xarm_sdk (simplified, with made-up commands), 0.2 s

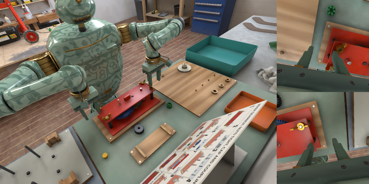R 387 -178 111, 0 0 -100, 0 -100 0, 49. L 427 175 111, 0 0 -100, 0 -100 0, 50. Base. Camera 878 -236 585, -63 41 -66, 63 77 -12
right.set_servo_cartesian([386.6, -178.1, 111.2, -179.9, 0.2, 0.1])
right.set_gripper_position(382)
left.set_servo_cartesian([426.6, 175.3, 111.3, 180.0, -0.2, -0.1])
left.set_gripper_position(385)
base.move(0.0, 0.0, 0.0)

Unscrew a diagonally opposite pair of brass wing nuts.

right.set_servo_cartesian([390.3, -157.0, 111.6, -180.0, -0.1, 0.0])
right.set_gripper_position(385)
left.set_servo_cartesian([423.7, 154.1, 111.5, 180.0, 0.2, -0.3])
left.set_gripper_position(387)
base.move(0.1, -0.2, 0.0)
